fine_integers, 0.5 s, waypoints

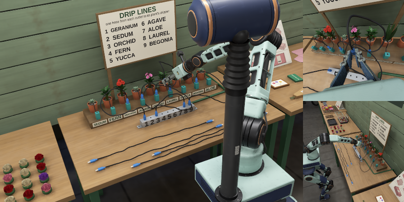R 706 5 192, 70 34 -63, 43 -90 -1, 12. Base. Camera -688 583 984, 81 -28 -52, -37 -93 -8
70597,476,19164,-26064,-5824,-12366,1245,0,0,0

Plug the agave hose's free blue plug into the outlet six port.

62894,203,16788,-27588,-2400,-13041,44,-2,4,0
